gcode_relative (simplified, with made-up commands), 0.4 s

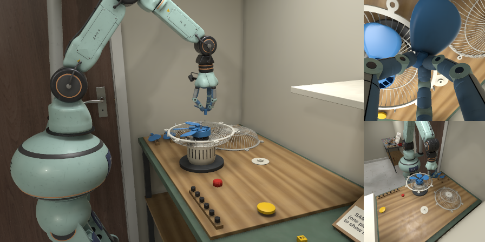R 504 -3 214, 4 4 -100, 99 -14 3, 5, tips 0 -20 146, 6 2 147, -5 3 146. Base. Camera 18 -1115 494, 31 91 -27, 94 -33 -3

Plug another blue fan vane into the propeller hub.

G91 G1 X-28.1 Y-65.1 Z-13.5 A1.9 B2.1 C-41.0 S11.4
